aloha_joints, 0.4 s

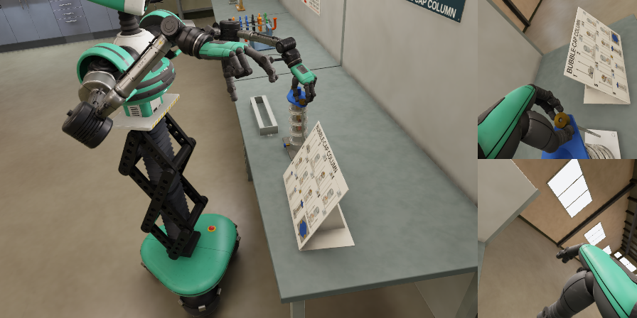R joints 75 70 -40 105 47 -74 29, 553 -404 1399, 47 -25 -85, 86 -8 50, 96, tips 15 -10 123, 24 103 125, 6 103 125, -10 40 66, -22 39 59. L joints 75 46 -77 83 80 -52 -1, 591 165 1078, 1 0 -100, -80 60 -1, 26, tips 27 -27 123, 23 -71 126, 5 -64 124, -9 -40 58, -22 -40 52. Torso joints 406. Base. Camera 765 -1127 1740, -28 76 -58, 96 27 -11
[1.311, 0.795, -1.352, 1.444, 1.390, -0.914, -0.018, 0.27, 0.027, -0.027, 0.123, 0.023, -0.071, 0.126, 0.005, -0.064, 0.124, -0.009, -0.040, 0.058, -0.022, -0.040, 0.052, 1.308, 1.220, -0.693, 1.837, 0.827, -1.300, 0.506, 1.00, 0.015, -0.010, 0.123, 0.024, 0.103, 0.125, 0.006, 0.103, 0.125, -0.010, 0.040, 0.066, -0.022, 0.039, 0.059, 0.406, 0.000, 0.000, 0.000]

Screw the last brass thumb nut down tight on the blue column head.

[1.315, 0.789, -1.355, 1.445, 1.383, -0.923, -0.010, 0.74, 0.016, -0.004, 0.125, 0.024, -0.090, 0.126, 0.007, -0.090, 0.125, -0.010, -0.040, 0.064, -0.021, -0.039, 0.058, 1.308, 1.219, -0.694, 1.837, 0.826, -1.301, 0.506, 1.00, 0.015, -0.009, 0.124, 0.024, 0.103, 0.125, 0.006, 0.103, 0.125, -0.010, 0.040, 0.066, -0.021, 0.039, 0.059, 0.406, 0.000, 0.000, 0.000]
